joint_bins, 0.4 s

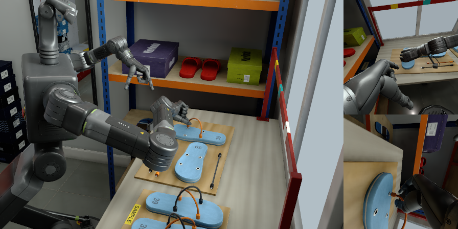R joints 72 37 -80 110 26 -46 -9, 564 -38 64, 77 -10 -62, 15 99 2, 9, tips 14 30 124, 15 64 126, 6 43 74, -10 40 66, -22 40 59. L joints 64 57 -41 130 83 -72 53, 391 114 188, -19 -46 -87, -93 37 0, 72, tips 15 12 123, 15 -105 124, 6 -43 74, -10 -40 66, -22 -39 59. Torso joints 239. Base. Camera -29 -1215 766, 36 82 -45, 92 -39 3

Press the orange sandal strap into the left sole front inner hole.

128 128 128 128 128 128 128 2 129 132 128 129 123 128 128 128 128 128 128 128 129 128 129 128 128 128 128 128 128 128 190 128 128 128 128 128 128 128 128 128 128 128 128 128 128 128 128 128 128 128
